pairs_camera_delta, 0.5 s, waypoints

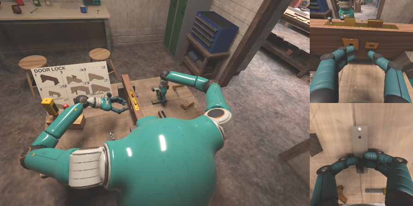R 43 -27 1139, -10 66 74, -34 -72 60, 13, tips 0 -16 130, 12 14 131, -12 14 131. L -186 17 902, 80 10 60, 34 73 -58, 29, tips 0 24 145, 12 -23 146, -12 -23 146. Base. Camera 856, 11 -65 -75

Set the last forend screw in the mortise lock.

R: position x=-1 y=+4 z=+4 grip=-9 thumb thumb_x=+0 thumb_y=+6 thumb_z=+0 index index_x=+0 index_y=-5 index_z=+0 middle middle_x=+0 middle_y=-5 middle_z=+0 | L: grip=+1 thumb thumb_x=+0 thumb_y=+0 thumb_z=+0 index index_x=+0 index_y=+0 index_z=+0 middle middle_x=+0 middle_y=+0 middle_z=+0 | base forward=+0 left=+0 turn_left=+0.0
